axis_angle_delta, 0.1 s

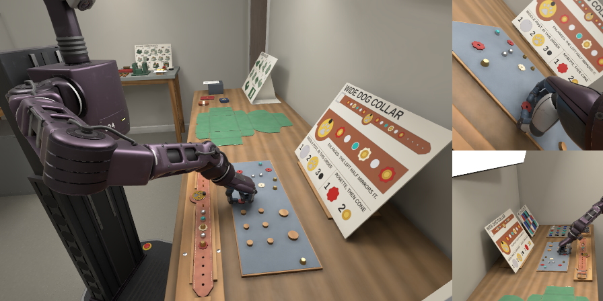R 522 -37 886, 0 0 -100, 86 50 0, 9, tips 15 24 90, 15 54 91, 6 36 59, -8 34 52, -18 33 47. Camera 642 -545 1339, -26 84 -48, 96 28 -4

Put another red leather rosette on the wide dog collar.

position: 0.0 0.0 0.8; gripper: 0.5; thumb: 0.0 0.2 -0.1; index: 0.0 -0.3 -0.1; middle: 0.0 0.1 -0.2; ring: 0.0 0.1 -0.1; little: 0.0 0.0 -0.1
